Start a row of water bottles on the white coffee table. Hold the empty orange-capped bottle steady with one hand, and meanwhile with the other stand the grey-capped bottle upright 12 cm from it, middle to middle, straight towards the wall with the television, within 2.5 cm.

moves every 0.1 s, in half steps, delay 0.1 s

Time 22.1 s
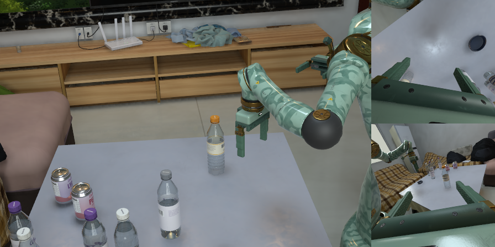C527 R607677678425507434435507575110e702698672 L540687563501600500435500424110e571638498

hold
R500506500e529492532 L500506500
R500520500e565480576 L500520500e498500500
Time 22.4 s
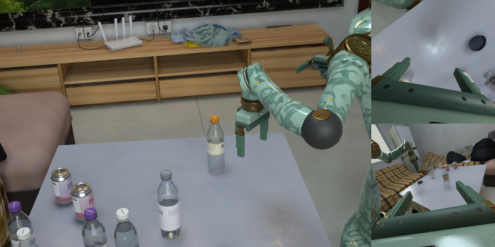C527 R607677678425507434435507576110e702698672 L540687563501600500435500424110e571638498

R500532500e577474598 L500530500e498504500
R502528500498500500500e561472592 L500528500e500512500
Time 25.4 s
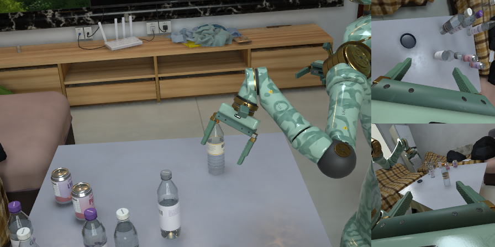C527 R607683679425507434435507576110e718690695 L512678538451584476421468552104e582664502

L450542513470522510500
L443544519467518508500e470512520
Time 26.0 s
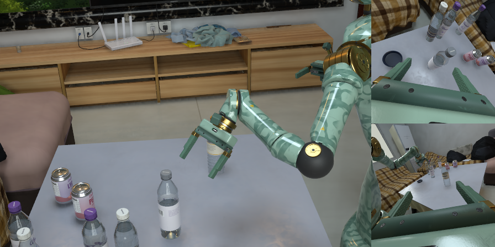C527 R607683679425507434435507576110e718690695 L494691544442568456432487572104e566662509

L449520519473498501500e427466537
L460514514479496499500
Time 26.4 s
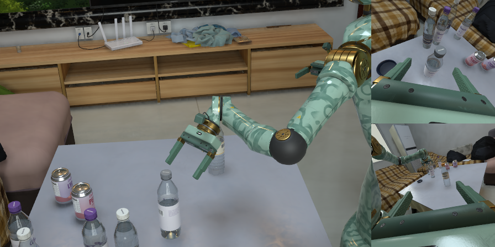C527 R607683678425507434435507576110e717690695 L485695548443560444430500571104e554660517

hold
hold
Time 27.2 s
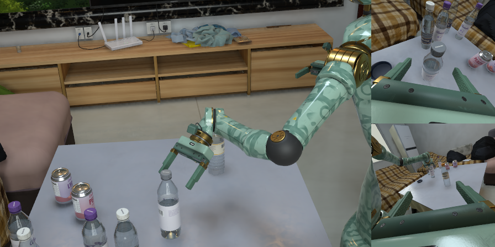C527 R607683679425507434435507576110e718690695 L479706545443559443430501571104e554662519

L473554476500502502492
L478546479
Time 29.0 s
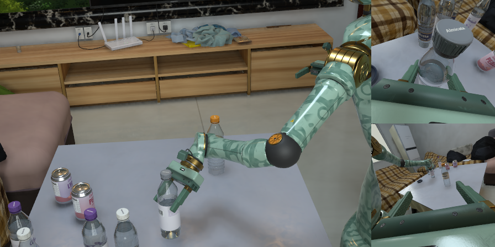C527 R607683679425507434435507576110e718690695 L472719538442558443430500572061e553665521

hold
hold
L508476506502500500504
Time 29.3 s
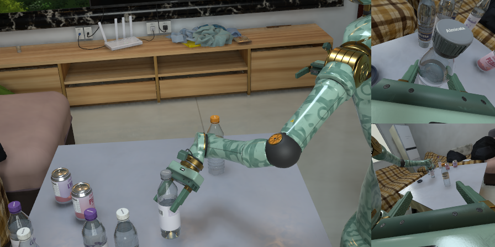C527 R607683679425507434435507575110e718690695 L472719538442558443430500572061e553665521

L519456516502502500500
L540448533500508500500
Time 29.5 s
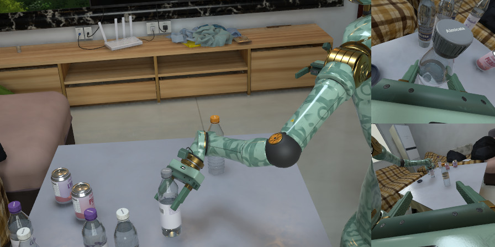C527 R607683679425507434435507575110e717690695 L474715540442559444431500572060e553663519

L561456552500514500500
L575468567500518500500
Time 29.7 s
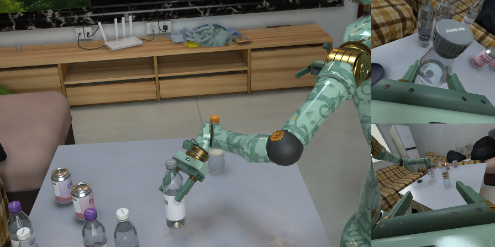C527 R607683679425507434435507575110e718690695 L480710545439559448435500576060e554660517

L579480573500518500500
L580492577500520500500
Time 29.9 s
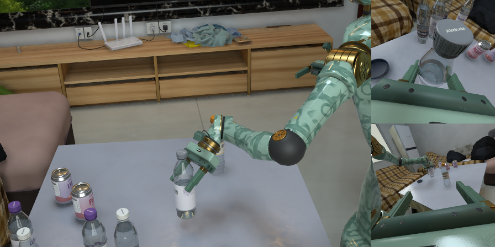C527 R607683679425507434435507575110e718690695 L488708553436559452440500580060e556661516

L582496578500522500500
L581498580500522500500
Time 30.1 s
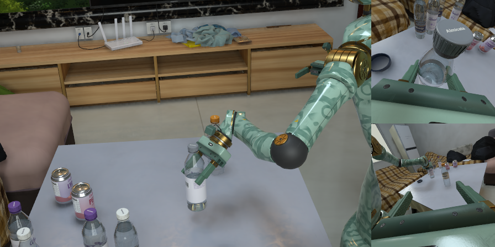C527 R607683679425507434435507575110e717690695 L497708561432559457447500585060e558665517

L580502585500524500500
L578502587500524502500
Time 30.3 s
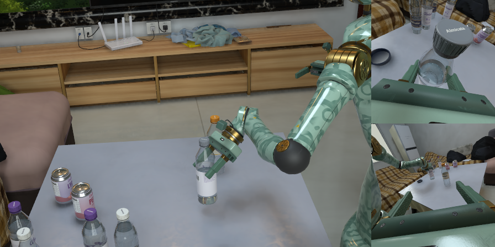C527 R607683678425507434435507575110e717690695 L503708567430560461452500588060e559668518

L574502588500526502500
L573502591500528500500
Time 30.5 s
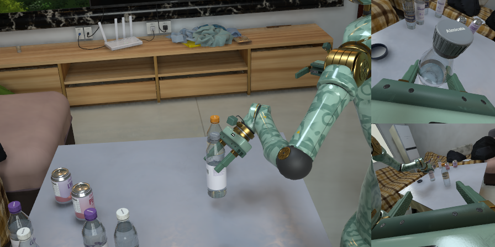C527 R607683679425507434435507575110e717690695 L513708579425559470462500593060e563678524

L569502592500528500500
L566502597500530500500e510544555
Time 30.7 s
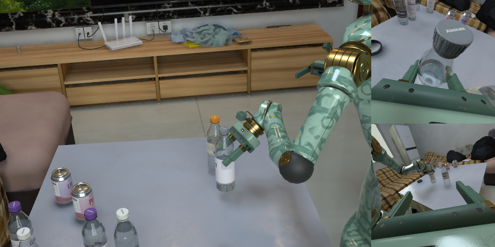C527 R607683679425507434435507575110e717690695 L518709586423559475469500595060e564681526

L561500600500532500500e502534557
L557498603500534500500e495528561
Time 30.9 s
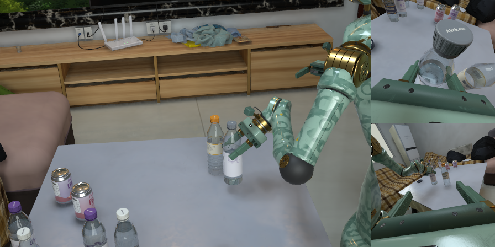C527 R607683679425507434435507575110e717690695 L526709599420559486483500599060e566688535

L552498604502534500500
L542498609502536500500
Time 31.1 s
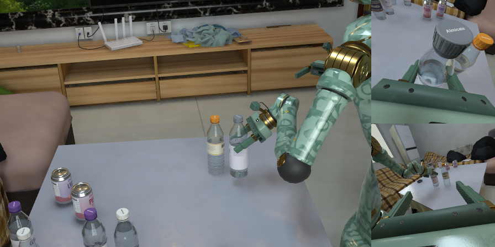C527 R607683679425507434435507575110e717690695 L532709610419559496495500600060e565691542

L535498613500538500500
L523496614500540500500
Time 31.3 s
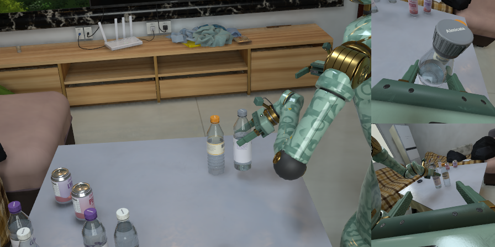C527 R607683679425507434435507575110e717690695 L534709619419559504505500600060e564692546

L513496614500540500500
L499498616500540500500
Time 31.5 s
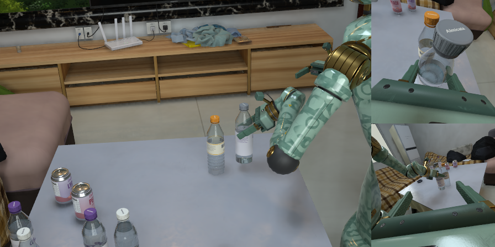C527 R607683679425507434435507576110e717690695 L537709634421559518522500598060e558690557

L488500615500538498500e439456561
L477506605501534498500e444452554
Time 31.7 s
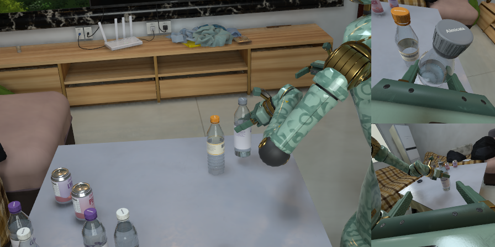C527 R607683679425507434435507576110e718690695 L536709646424559528535501594060e552686563

L471512594502528500500e456458546
L471518573500520500500
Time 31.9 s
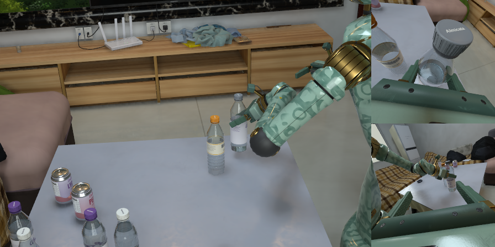C527 R607683679425507434435507576110e718690695 L533711656427559536544500590060e547682568

L473522556500514500500
L481522540
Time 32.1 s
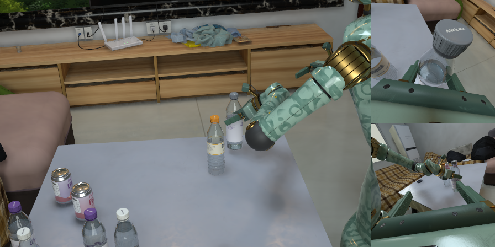C527 R607683679425507434435507576110e718690695 L530714663429559539549500587060e546680572

L486518526500504498500
L493510512
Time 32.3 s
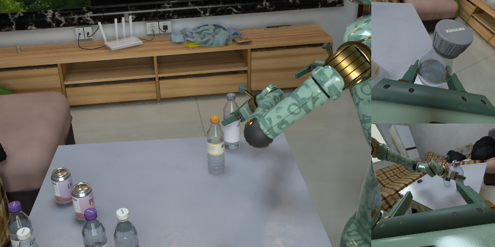C527 R607683679425507434435507576110e718690695 L529716666430559540550500587060e545680574

R501498498
hold
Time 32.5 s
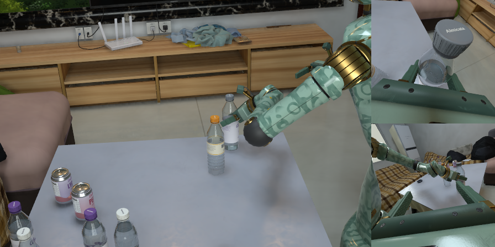C527 R607683679425507434435507576110e718690695 L528717666431559540550500586060e545680575

hold
L500498500
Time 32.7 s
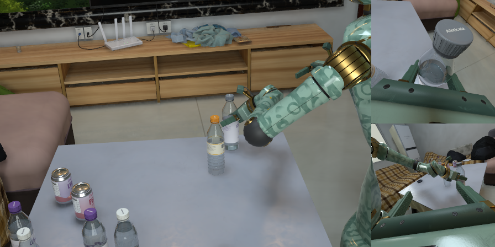C527 R607683678425507434435507576110e718690695 L528717666431559541550500586060e545680574

L500502500
L502506500
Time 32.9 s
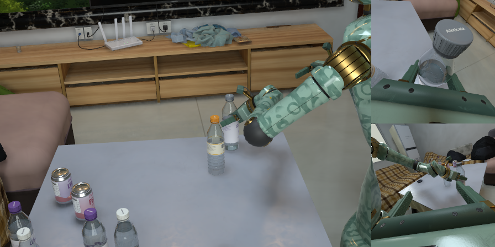C527 R607683678425507434435507576110e718690695 L528717666430559540550500586060e545680575

L501510498
L501510498
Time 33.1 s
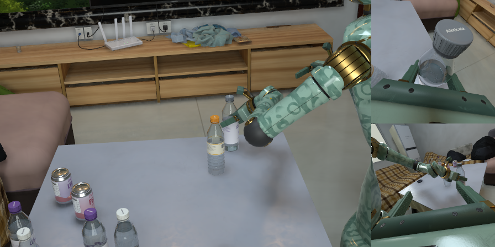C527 R607683678425507434435507576110e718690695 L528718666431559541550500586060e546680575

L500510498
L500496500
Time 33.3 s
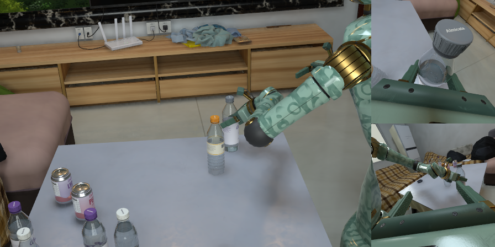C527 R607682678425507434435507576110e718690695 L528718666430559541550500586060e546680574

hold
L500496500
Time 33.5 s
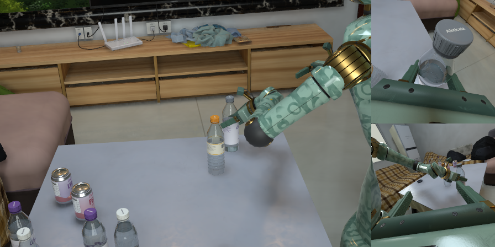C527 R607683678425507434435507575110e718690695 L528718666431560540550500586060e546680575

hold
hold
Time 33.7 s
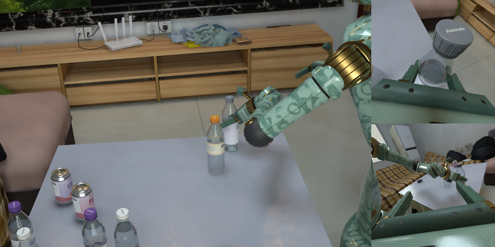C527 R607683678425507434435507576110e718690695 L528718666431560540550500586060e546680575

hold
R502498500500500500494 L502498500500500502540
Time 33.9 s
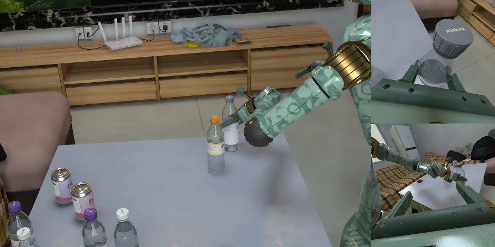C527 R607683678425507434435507575110e718690695 L528718666431560540550500586060e546680575

L502498500500500502540
L501500498500500500535
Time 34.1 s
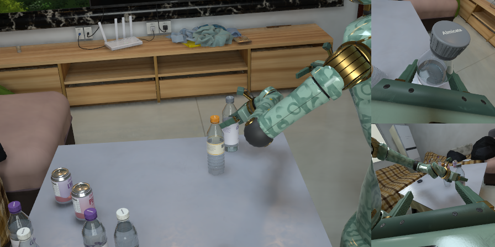C527 R607682678425507434435507575104e718690695 L528718666430559541550500586099e546680575

L500500498
R485504498503502497500 L513492493
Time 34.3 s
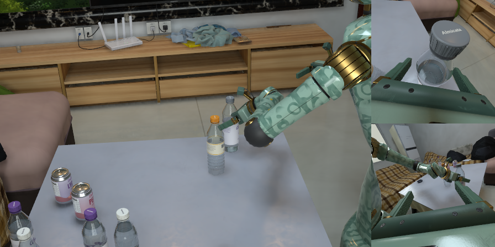C527 R607682678425507434435507575104e718690695 L528718666430559541550500586103e546680574

R457510494508504490500 L534476481
R429514489514506484500 L555464465500500498500
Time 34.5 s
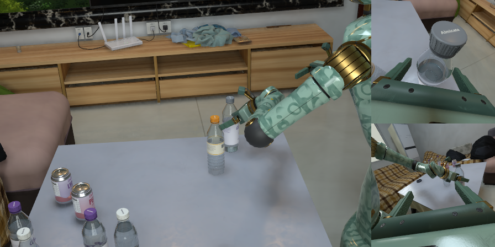C527 R605683678424509435436507576104e717690695 L530717665430559541550500586103e546680574

R410518486518508481500 L570456453
R398520487519508479500e397512535 L575454439499496494500
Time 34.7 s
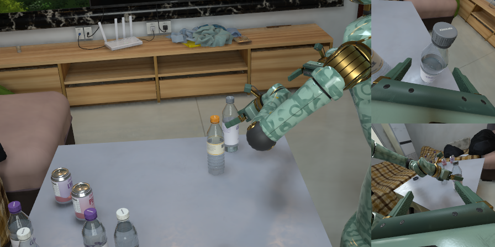C527 R596685677424517437438507578104e710691699 L536713661431560541551500586103e547682572

R393520486519510479500e385510527 L570456426498492490500
R393520486519510479500e381504520 L540460413496484491500
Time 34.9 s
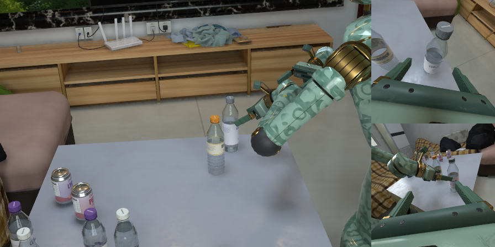C527 R582688675424530442441506580104e694693704 L546707652432563539549498587103e552687567

R393520486517508479500 L499464401492474494500
R393518486518508481500 L462466402491470498500
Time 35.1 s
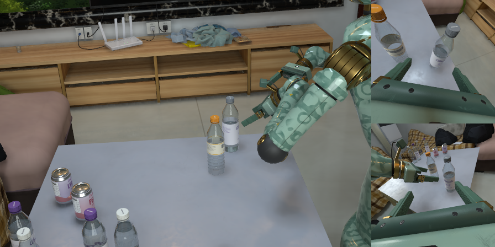C527 R571690673425539446443505582104e681693705 L547703642431565532541499591103e557691562

R395518486518508483500 L438470411492470502500e513504455
R406516487516508483500 L429474425495474505500e490484455
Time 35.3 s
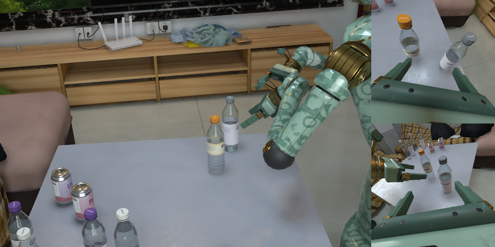C527 R562692672426545449445504584104e674692706 L542700635429566525534501594103e558691559

R416514488514508484500 L431476439500482506500
R430510491513508486500 L440480453503492503500
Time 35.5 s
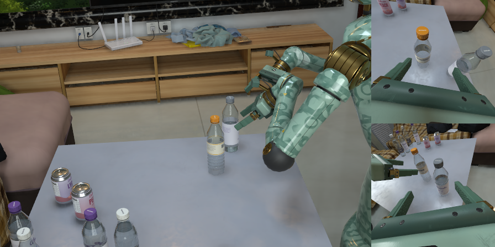C527 R551694670428553455448502585104e658688704 L533697626426564518525503597103e556688552

R445508494510506491500 L454486466504502501500
R462506495507504494500 L470490479504506499500
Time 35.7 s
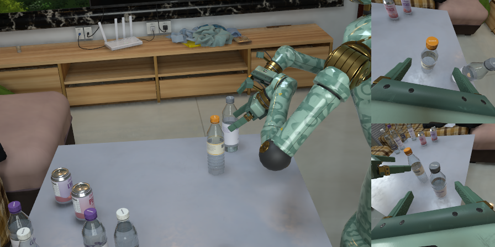C527 R544695670429557458450501586104e652686703 L528696623425564519525501597103e552682545

L487494491504504499500
R498500499502502500500
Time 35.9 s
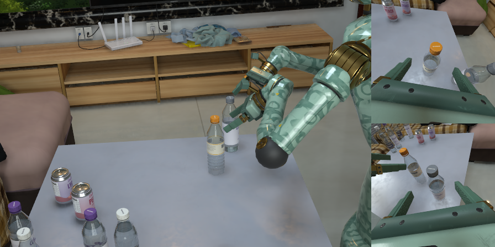C527 R542695669430558459450500587104e650685703 L526696622426564521527500596103e550679543

hold
R500498500
